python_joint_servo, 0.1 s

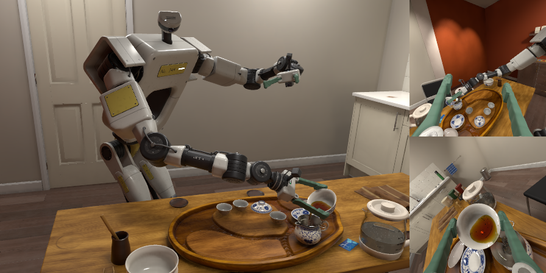R joints 71 18 -38 57 -21 -11 -115, 884 -174 170, 81 44 -39, 26 -86 -44, 100. L joints 86 51 -43 96 -46 43 -131, 603 158 516, 4 -100 -7, -97 -2 -25, 124. Torso joints 468. Camera 1026 -1272 711, -46 84 -30, 87 49 2
right.servo_j([1.231, 0.322, -0.656, 0.988, -0.361, -0.187, -2.003])
right.gripper.move(0.100)
left.servo_j([1.508, 0.888, -0.742, 1.671, -0.809, 0.749, -2.280])
left.gripper.move(0.124)
torso.move(0.468)

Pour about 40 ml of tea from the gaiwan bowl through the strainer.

right.servo_j([1.224, 0.321, -0.651, 0.989, -0.353, -0.171, -2.003])
right.gripper.move(0.091)
left.servo_j([1.508, 0.888, -0.742, 1.672, -0.809, 0.749, -2.280])
